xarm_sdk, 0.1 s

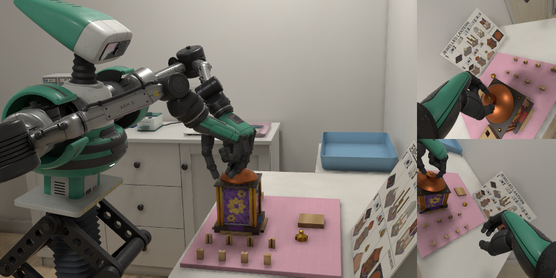R 463 -197 262, 0 1 -100, 86 51 1, 16, tips 15 31 125, 24 62 125, 6 63 126, -10 40 66, -22 39 60. L 442 91 196, 1 1 -100, -91 41 0, 15, tips 15 -25 124, 15 -64 125, 7 -45 63, -10 -42 56, -22 -42 51. Base. Camera 700 -1192 585, -25 94 -24, 97 25 -4
right.set_servo_cartesian([463.3, -196.6, 261.8, 179.6, -0.3, 120.9])
right.set_gripper_position(142)
right.move_thumb(15.1, 31.4, 124.9)
right.move_index(23.9, 62.2, 125.1)
right.move_middle(5.9, 62.5, 125.8)
right.move_ring(-10.1, 40.2, 65.7)
right.move_little(-21.6, 39.0, 59.8)
left.set_servo_cartesian([441.6, 91.3, 196.3, 180.0, 0.9, -114.4])
left.set_gripper_position(129)
left.move_thumb(15.1, -25.2, 124.4)
left.move_index(15.5, -64.3, 125.4)
left.move_middle(6.8, -45.2, 62.8)
left.move_ring(-10.4, -42.1, 55.9)
left.move_little(-22.2, -42.1, 50.5)
base.move(0.0, 0.0, 0.0)

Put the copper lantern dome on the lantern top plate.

right.set_servo_cartesian([463.5, -196.7, 261.7, 179.6, -0.3, 120.9])
right.set_gripper_position(146)
right.move_thumb(15.1, 31.2, 124.9)
right.move_middle(5.8, 62.6, 125.8)
right.move_ring(-10.1, 40.2, 65.4)
right.move_little(-21.4, 39.0, 59.8)
left.set_servo_cartesian([442.2, 91.2, 192.5, 179.7, 0.9, -114.4])
left.set_gripper_position(0)
left.move_thumb(15.8, -38.6, 121.3)
left.move_index(17.3, -51.4, 121.5)
left.move_middle(6.8, -45.2, 62.7)
left.move_ring(-10.6, -42.3, 55.7)
left.move_little(-21.8, -42.1, 50.4)
base.move(-0.2, 0.0, 0.0)
